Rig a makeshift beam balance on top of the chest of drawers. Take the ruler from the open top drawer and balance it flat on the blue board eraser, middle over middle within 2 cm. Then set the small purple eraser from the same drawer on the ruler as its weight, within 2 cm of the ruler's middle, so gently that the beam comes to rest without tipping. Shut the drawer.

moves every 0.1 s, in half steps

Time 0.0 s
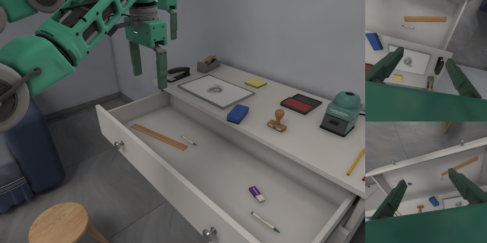C532 R476561397500600500436500577104e426533325 L480555491500600500436500577104e399513447

hold
R500506500 L500506500
R500518500e500518500 L500518500e500518500
R500536500e500536500 L500536500e500534500
R500552500e500550500 L500552500e500548500
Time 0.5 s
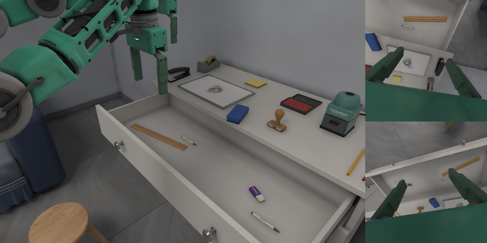C532 R476566397500600500436500577104e426537325 L480560491500600500436500577104e399516447

R500554500e500552500 L500554500e500552500
R500552500e500552500 L500554500e500552500
R500548500e500550500 L500550500e500550500
R500542500e500544500 L500542500e500546500
R500528500e500530500 L500526500e503534500
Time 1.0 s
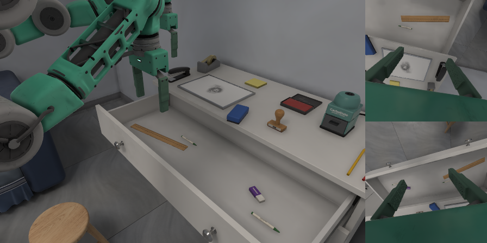C532 R476578397500600500436500577104e426549325 L480572491500600500436500577104e399529447

L500508500
hold
hold
hold
hold
R497512515500490500460
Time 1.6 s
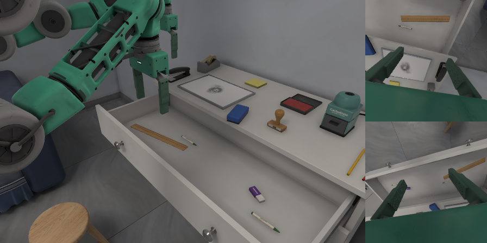C532 R476578397500600500436500577104e426551325 L480573491500600500436500577104e399531447

R496528534500476500460
R493548556500460500460
R493562572500450500500
R491570583500442500500
R490574589502440499460
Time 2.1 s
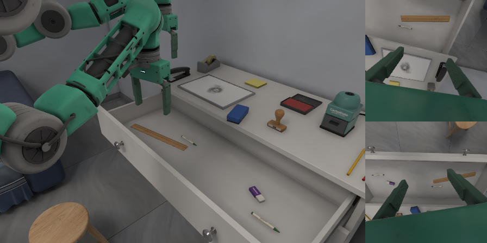C532 R474590410500600499415500552093e432558332 L480573491500600500436500577104e399531447

R490574591503438500460
R489574590503438500462
R490574589503436500500
R490576589502436499500
R489576590502436499500
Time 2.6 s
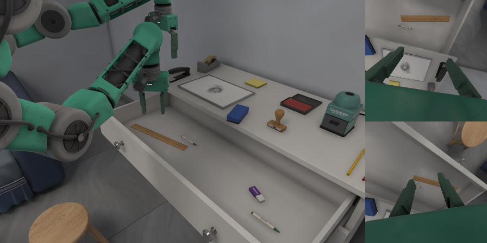C532 R472608432500600499400500501049e438564346 L480573491500600500436500577104e399531447

R489574590502438499500
R490576591503438500500
R492576590503438500500
R490576589503438500500
R490574589502438499500
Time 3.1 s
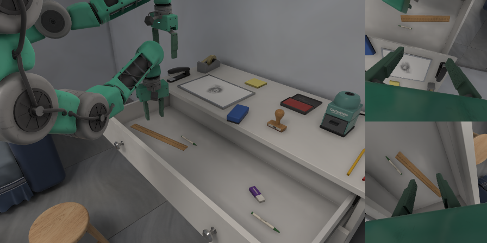C532 R469627454500600499413500451047e442564364 L480573491500600500436500577104e399531447

R491570586502440499500
R493564579503444500500
R494552561503456500500
R496536541502470499500
R498518520
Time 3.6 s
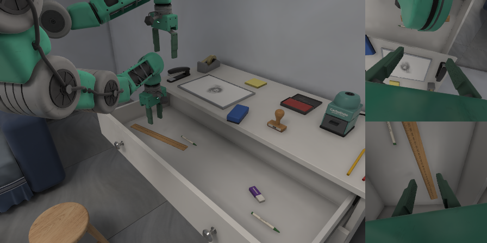C532 R467641471500600500440500420047e444559381 L480573491500600500436500577104e399531447

hold
R501502502501500502500
hold
hold
hold
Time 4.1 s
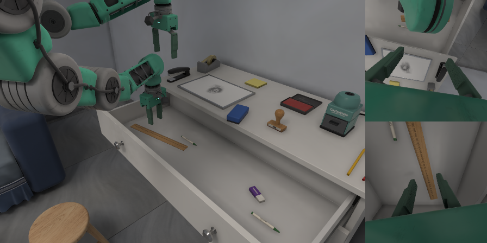C532 R467641472500600500441500419047e445558382 L480573491500600500436500577104e399531447

R502518499
R503538498
R503566498
R504578499
R502574499
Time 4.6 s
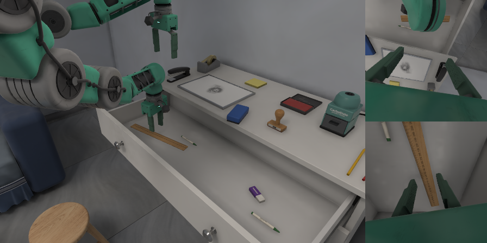C532 R467652471500600500441499419047e446558385 L480573491500600500436500577104e399531447

R501556502
R500538500
R500524500
R500512500
hold
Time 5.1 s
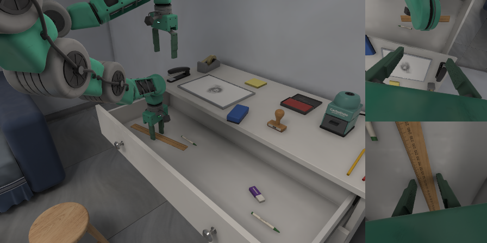C532 R468662471500600500441500419047e447557389 L480573491500600500436500577104e399531447

hold
hold
R500502500
R500506500
R500508500
R500500500
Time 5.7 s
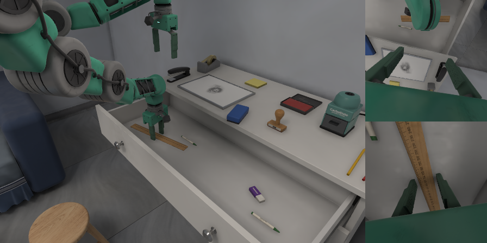C532 R468662472500600500441500419046e447557389 L480573490500600500436500577104e399531447

hold
hold
hold
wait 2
R500502500500498500460
R500504500500498500460
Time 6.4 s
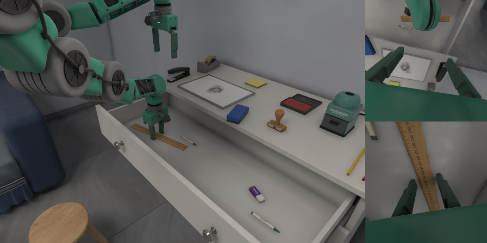C532 R468662472500600500442500419046e447557389 L480573491500600500436500577104e399531447

R500504500500500500460
hold
R499504498500500500460
R500500500500500500465
hold
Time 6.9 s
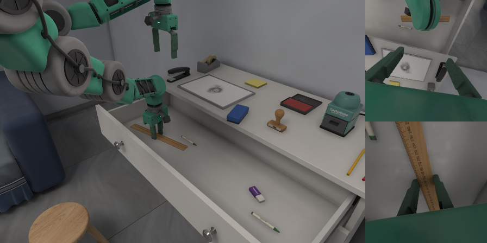C532 R468662471500600500442500419033e447557389 L480573491500600500436500577104e399531447

hold
hold
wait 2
R496480495500504500500
R499458488500508500500
R518434474500518500500
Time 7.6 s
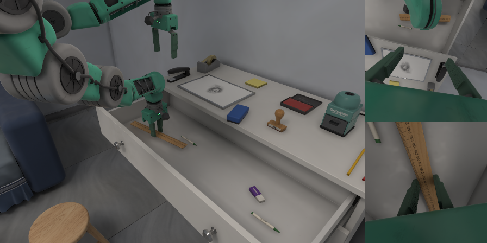C532 R467657470500600500439500421033e446559386 L480573491500600500436500577104e399531447

R543422461500528500500
R570414460500532500500
R585416462499532498500
R594422467497532500500
R597426468497532500500
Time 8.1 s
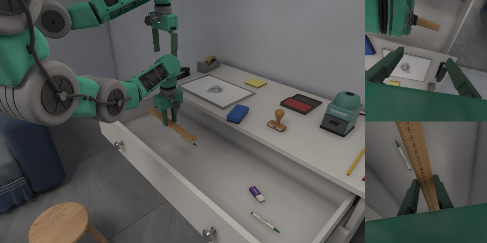C532 R485637461500600500420500440033e449562375 L480573491500600500436500577104e399531447

R601428470500530500500
R601430470500528500500
R601430470500528500500
R600432473499530498500
R603434473499528498500
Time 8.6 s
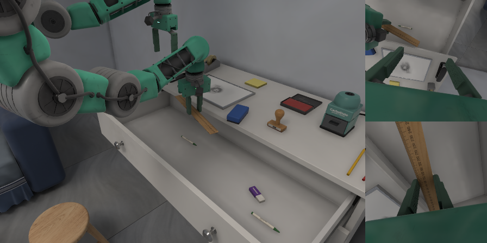C532 R510620454500600500408501461033e457557374 L480573491500600500436500577104e399531447

R602434474500528500500
R600436475500526500500
R591444477500524500500
R571458483499518498500
R549470488500514500500
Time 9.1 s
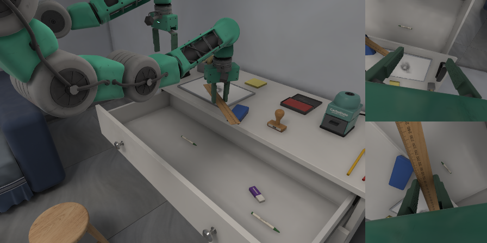C532 R531607449500600500402500480033e469549377 L480573491500600500436500577104e399531447

R522486493
hold
hold
hold
hold
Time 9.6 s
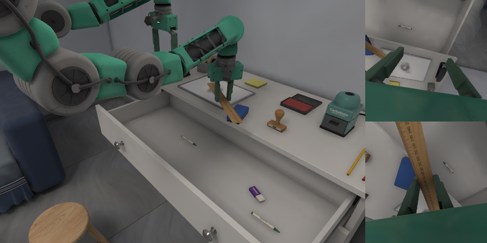C532 R533606448500600500402500482033e470547377 L480573491500600500436500577104e399531447

R521504504
R542510508
R567522511
R578532513
R566542510
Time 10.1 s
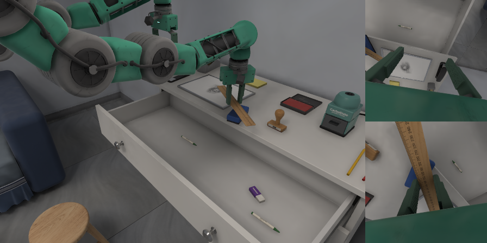C532 R546611450499600500402499482033e479541382 L480573491500600500436500577104e399531447

R541546506
R517544502
R503534500
R501516502
hold
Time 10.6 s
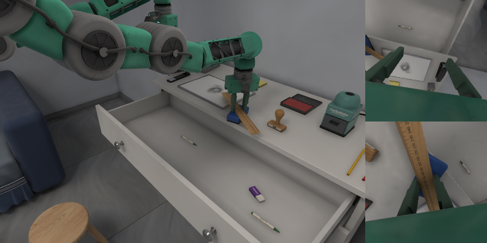C532 R549618451500600500402500482033e484536385 L480573491500600500436500577104e399531447

hold
hold
R500502500
R500504500
R500508500
R500500500
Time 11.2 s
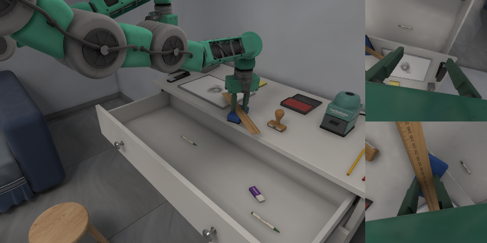C532 R550618451500600500402500482033e484535385 L480573491500600500436500577104e399531447

hold
hold
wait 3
R498500501500500500510
R498498501500500500508
hold
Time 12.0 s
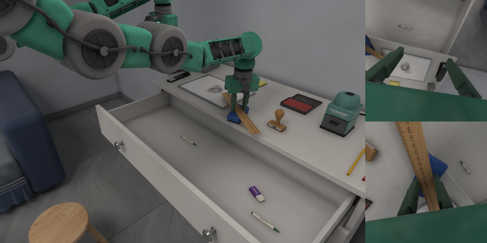C532 R549618451500600500402500482033e484536385 L480573491500600500436500577104e399531447

hold
hold
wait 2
R500500500
R500498500
hold
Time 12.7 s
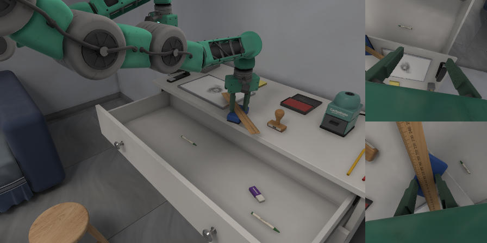C532 R549618451500600500402500482041e484536385 L480573491500600500436500577104e399531447

hold
hold
R502482499
R502464493
R504452466500496500500
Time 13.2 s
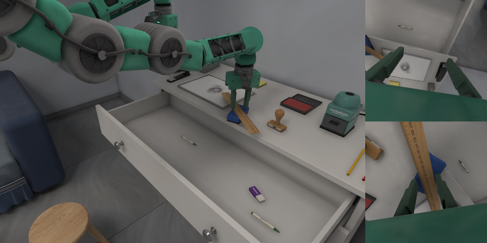C532 R550613450500600501402500482041e483536385 L480573491500600500436500577104e399531447

R505458435500494500500
R507470405498494501500
R512480392498494501500
R513488386498494501500
R514494385500494500500
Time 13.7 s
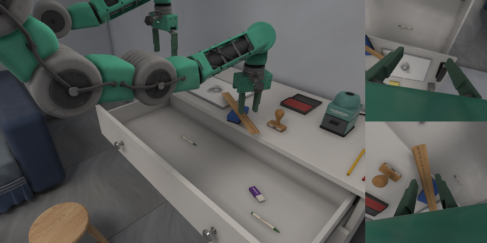C532 R552607427500600500403500477041e478547370 L480573491500600500436500577104e399531447

R513504383500494500500
R514510385498494501500
R512522389498492501500
R512536395498492501500
R509560404498492501500
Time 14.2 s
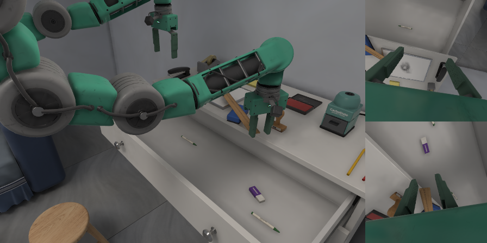C532 R555612400500600500404500471041e472555356 L480573491500600500436500577104e399531447

R510576419499492498500
R508592438499492498500
R506600455500492500500
R502602470500494500500
R504592482500496500500
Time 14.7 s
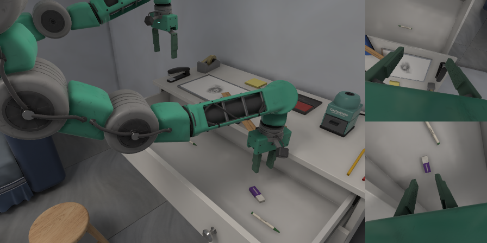C532 R557635387500600500406500465041e470562350 L480573491500600500436500577104e399531447

R501572492499496498500
R500550497
R500524500
hold
R501500502
hold
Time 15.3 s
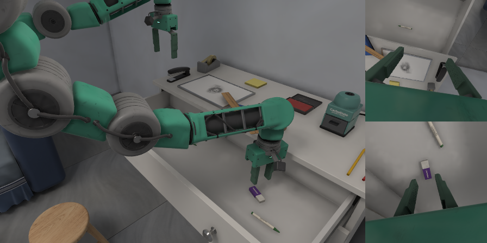C532 R557644386500600499407500463041e471563351 L480573491500600500436500577104e399531447

hold
R499516498
R499534498500502500500
R496558498
R499566498
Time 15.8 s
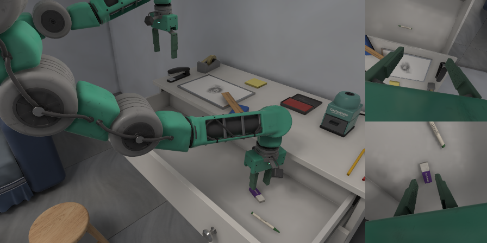C532 R556652386500600499407500464041e472564351 L480573491500600500436500577104e399531447

R499564498
R502548499
R501532502
R500520500
R498512501
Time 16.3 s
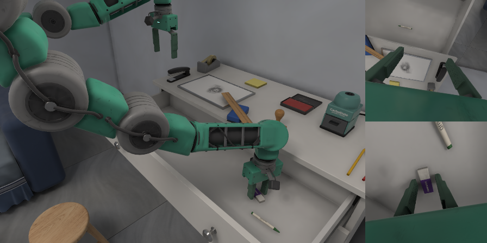C532 R556661386500600499407500464041e475564352 L480573491500600500436500577104e399531447

hold
hold
hold
R502500499500500500475
hold
hold
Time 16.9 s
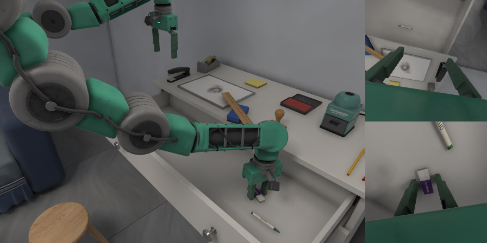C532 R557662386500600499407500464041e475564352 L480573491500600500436500577104e399531447

hold
hold
hold
hold
hold
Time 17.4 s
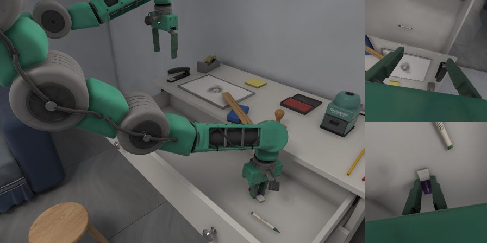C532 R556662386500600499407500464021e475564352 L480573491500600500436500577104e399531447

hold
R500498500500500500493
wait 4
R500500500500500500504
hold
hold
R500482500 L494508482503506500460
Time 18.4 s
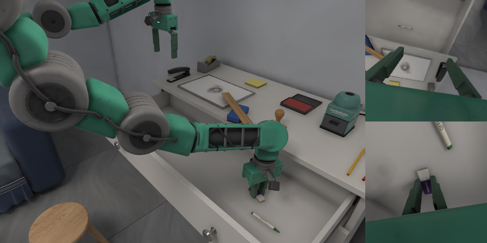C532 R556661386500600499407500464021e475564352 L480573491500600500436500577104e399531447

R501460502500502500500e488496494 L488516461507514499460
R500428503e482494494 L480530432510524500460e461550457
R497410502500504500500e479492493 L478538413513532497500e452568448
R497392510500504500500 L474548401514536499500e443578443
R497388512501504502500 L471548398517538499460e438566447
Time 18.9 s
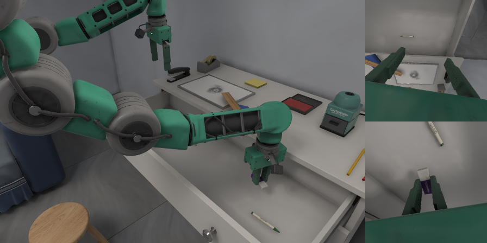C532 R556644387501600500406501466021e470563351 L476580474502600509454493588093e389542437

R498388524500506503500 L471550398517538499460e433556450
R497388532498506501500 L474550398516540498460e430542456
R494392545498506501500e503482510 L474554398516540498460e429534464
R495398555500506500500 L474556398517540499466
R492410567501506502500 L473560400517542499500
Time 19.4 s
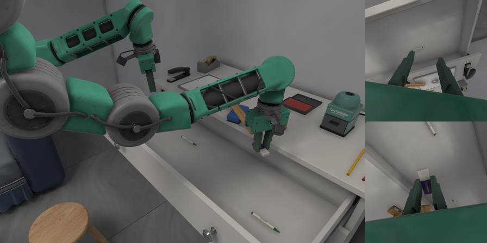C532 R555618396500600500404500471021e470559353 L469593450508597522485479597049e372553427

R494418581500506500500 L478558403517542499500
R490436594500508500500 L479564405517542499500
R488452605500508500500 L477568406517542499500
R488468611501506502500e523452556 L477572406518544496500
R487484614501506502500e523450558 L477574409518544496500
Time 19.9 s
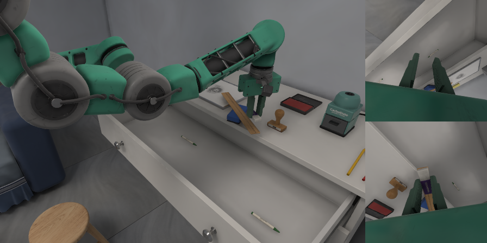C532 R553603418500600499403500477021e476550365 L463609426519593532519464591033e359559425

R487498614502506499500 L482578415518544496500
R487510614502506499500 L483586419517544499500
R490514607502504499500 L486592427519546498500
R491516596502504499500 L490598435519546498500e492512506
R494518573 L493602449517544499500
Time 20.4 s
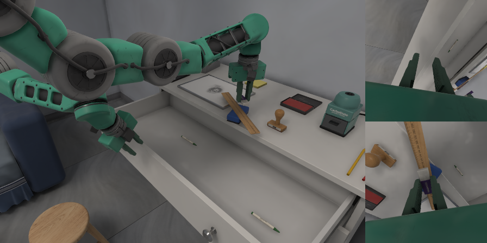C532 R550604445500600499402500481021e481539380 L459630407534586537550450571033e354564427

R495514549 L496598462514538499500
R498510524 L500580480512530499500
L503554490506520498500
R500502500 L503528498
L500512500500504500500
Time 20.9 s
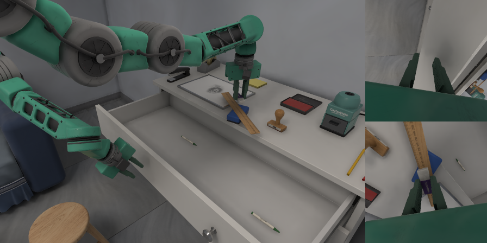C532 R549606451500600500402500481021e482535384 L459647402543583536564444553033e354567427

hold
hold
hold
R498516501
R497532500
R497546500
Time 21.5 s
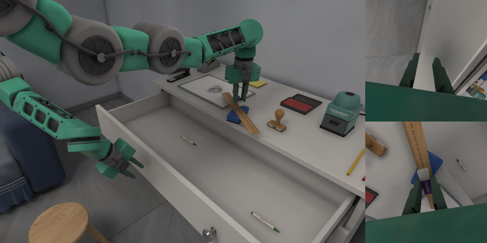C532 R549610451500600500402500481021e482536385 L459647402543583535564444553033e354567427

R497544500500502500500
R500536500
R500524500
hold
R500504500
